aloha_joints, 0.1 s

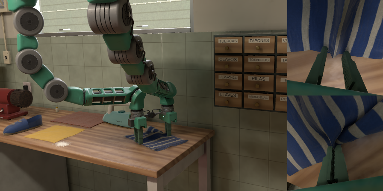R joints -18 42 -4 34 155 86 19, 558 -53 -3, 0 0 -100, 44 90 0, 3. L joints -30 -6 28 62 149 102 151, 394 9 2, 0 -2 -100, -44 -90 2, 31. Torso joints 507. Base. Camera -844 -1056 579, 76 62 -20, 63 -78 -5
[-0.515, -0.101, 0.496, 1.090, 2.604, 1.781, 2.642, 0.30, -0.318, 0.736, -0.061, 0.595, 2.700, 1.508, 0.340, 0.03, 0.507, 0.000, 0.000, 0.000]

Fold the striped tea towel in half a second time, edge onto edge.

[-0.515, -0.106, 0.500, 1.095, 2.604, 1.789, 2.637, 0.61, -0.319, 0.735, -0.061, 0.595, 2.700, 1.508, 0.340, 0.06, 0.507, 0.000, 0.000, 0.000]
